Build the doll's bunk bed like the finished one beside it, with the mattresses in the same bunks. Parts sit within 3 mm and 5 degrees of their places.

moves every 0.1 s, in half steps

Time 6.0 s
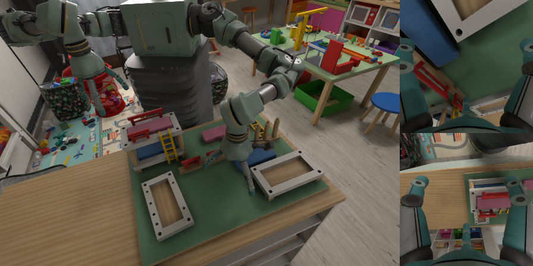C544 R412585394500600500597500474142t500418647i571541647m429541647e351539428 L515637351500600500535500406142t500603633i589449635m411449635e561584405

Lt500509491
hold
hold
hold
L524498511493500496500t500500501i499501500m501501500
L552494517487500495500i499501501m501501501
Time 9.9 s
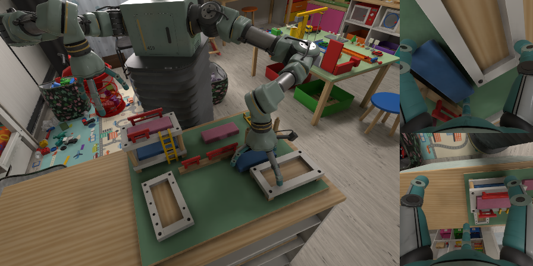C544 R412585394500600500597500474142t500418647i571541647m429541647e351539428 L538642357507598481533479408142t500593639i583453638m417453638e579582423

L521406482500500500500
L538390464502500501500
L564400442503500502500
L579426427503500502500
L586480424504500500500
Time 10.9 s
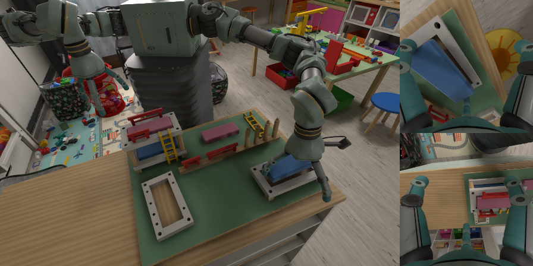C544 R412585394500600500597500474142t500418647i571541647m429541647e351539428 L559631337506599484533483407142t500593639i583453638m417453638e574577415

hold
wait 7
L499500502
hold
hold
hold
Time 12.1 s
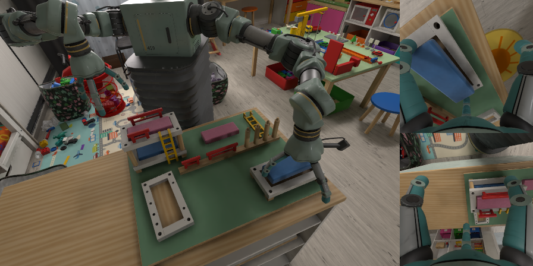C544 R412585394500600500597500474142t500418647i571541647m429541647e351539428 L559631337506598484533483407142t500593639i583453638m417453638e574577415

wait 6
L499502502501502503500
L498506499504502505500
L498514499
L497520501
L498524503
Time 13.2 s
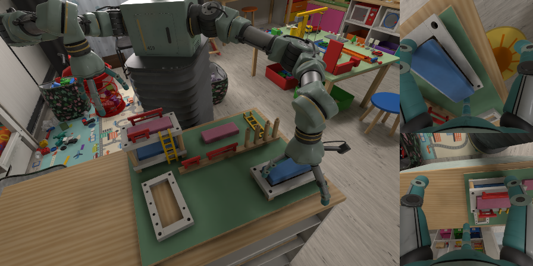C544 R412585394500600500597500474142t500418647i571541647m429541647e351539428 L559634337504599486533485407142t500593639i583453638m417453638e573578414

L498522503
L500516504
hold
L499502502
hold
hold
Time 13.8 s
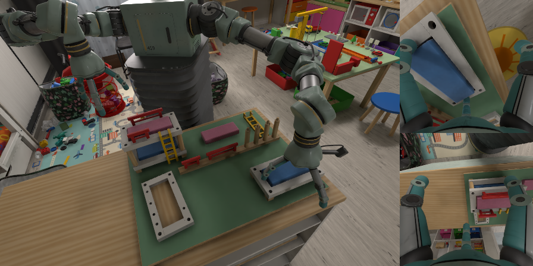C544 R412585394500600500597500474142t500418647i571541647m429541647e351539428 L559637337504599486533485407142t500593639i583453638m417453638e573579414

hold
Lt500501500i498500501m502500501
L498502503t500505497i502498499m498498499
Lt500508494i505496496m495496496
Lt500508494i506496495m494496495
hold
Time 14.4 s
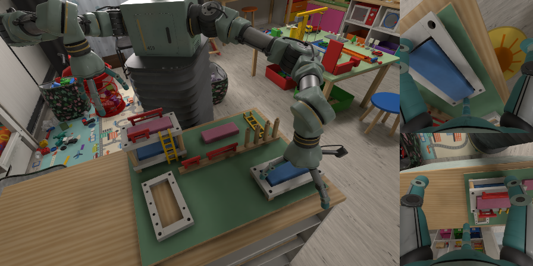C544 R412585394500600500597500474142t500418647i571541647m429541647e351539428 L559637337504599486533485407142t500601633i587450635m413450635e573579414

Lm498499498
hold
L499498502
L499476502
L498456503
L498460503
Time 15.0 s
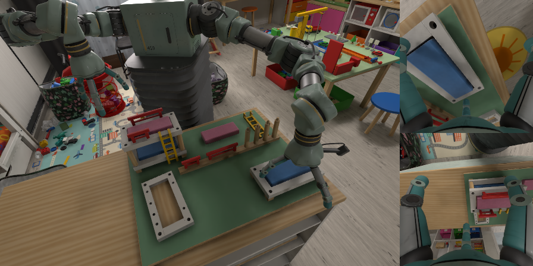C544 R412585394500600500597500474142t500418647i571541647m429541647e351539428 L559633337504599486533485407142t500603632i588449633m412449634e573578414

L500480504
hold
hold
L499500502
L498494503t500496504i496502503m504502503
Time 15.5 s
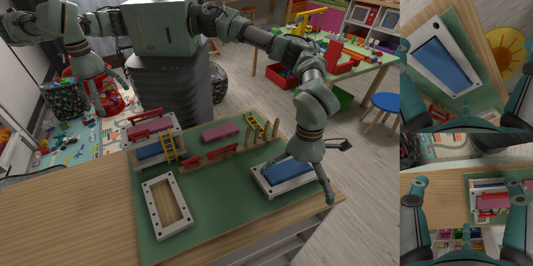C544 R412585394500600500597500474142t500418647i571541647m429541647e351539428 L559631337504599486533485407142t500603632i588449633m412449634e574577414

L498472515500502500500t500488510i489506509m511506509
L497446535503504499500t500487510
L499430572504510500500t500486509i490506508m511506508
L496430610508514502500t500488506i488507506m511507506
L498436636510518503500t500490504i488507505m511506505
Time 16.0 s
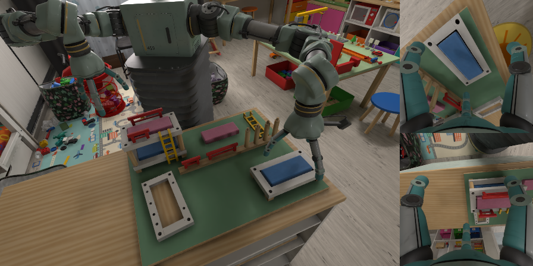C544 R412585394500600500597500474142t500418647i571541647m429541647e351539428 L559618351503599488527488404142t500583646i572458645m428458645e580570421

L496442644511518504500t500493502i490506503m509505503
L496452647512520502500t500495501i490506501m510506501
L495470648512520502500t500496500i489506500m510506500
L495512641513518501500t500495500i490506500m509505500
L495556628512516502500t500491500i490506500m509505500
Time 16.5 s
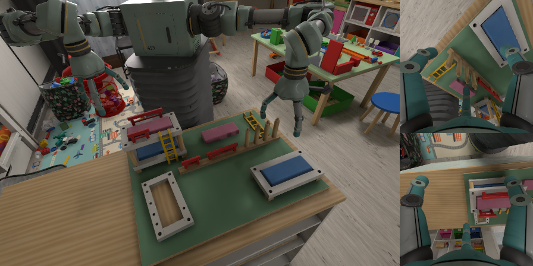C544 R412585394500600500597500474142t500418647i571541647m429541647e351539428 L558613382501600496512496401120t500574647i556467647m443467647e593559444

L496602594511512501500t500490500i490506500m509506500
L498624558t500491500i490506500m509506500
L498620529t500492500i490506500m509505500
L498598512t500492500i490506500m510505500
L500558504t500491500i490506500m510505500
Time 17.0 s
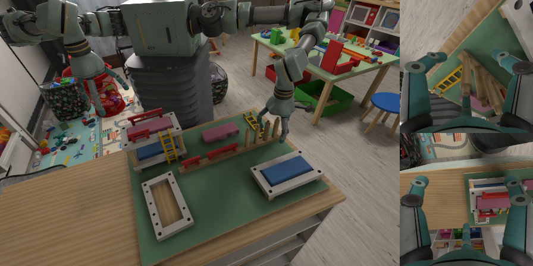C544 R412586394500600500597500474142t500418647i571541647m429541647e351539428 L558636392500600500508500400087t500559647i541477647m457475647e594557449

L500526504t500491500i490506500m510506500
Lt500490500i490506500m510506500
Lt500491500i489506500m511506500
Lt500489500i489506500m511506500
Lt500488500i495503500m510506500
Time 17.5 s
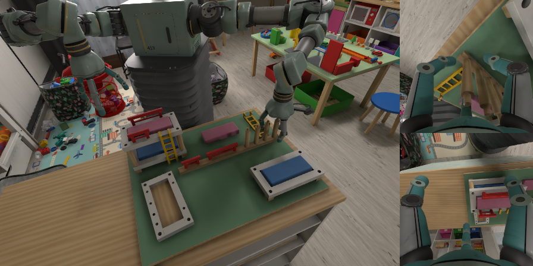C544 R412585394500600500597500474142t500418647i571541647m429541647e351539428 L558638393500600500508500400053t500543647i525485647m473484647e594558449

Lt500487499i495503499m505503499
Lt500486499m504502499
Lt500495499i494504498m506504498
Lt500487495i481511491m520512491
Lt500498500i499501500m502501500
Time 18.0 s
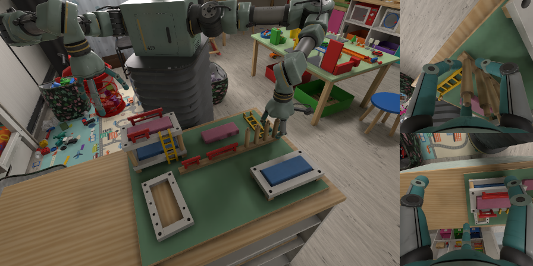C544 R412585394500600500597500474142t500418647i571541647m429541647e351539428 L558638393500600500508500400020t500525644i513493642m488493642e594558449

Lt500493498i495503498m504503498
Lt500499502i503498504m497498504
Lt500492502i501499503
Lt500492502i501499503
Lt500496501i498501501m502501501
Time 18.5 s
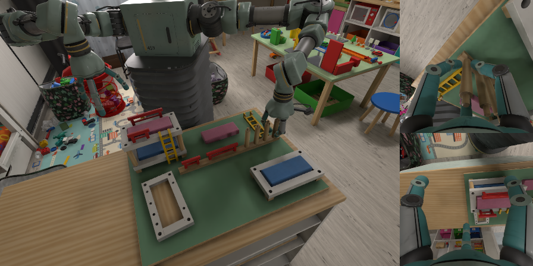C544 R412585394500600500597500474142t500418647i571541647m429541647e351539428 L558638393500600500508500400019t500517647i515491647m485491646e594558449

Lt500499500i499501500m501500500
Lt500495498i493504497m507504497
Lt500489495i487507493m513508493
L499496502t500487494i484509491m516509491
L499474502t500488494
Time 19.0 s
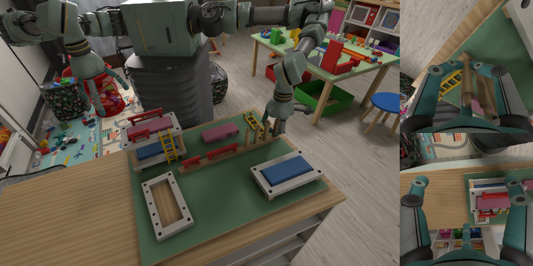C544 R412585394500600500597500474142t500418647i571541647m429541647e351539428 L558637393500600500508500400013t500515646i512493646m488493646e594558449

L497444501
L499416502
L497400501
L493402487
L485414464
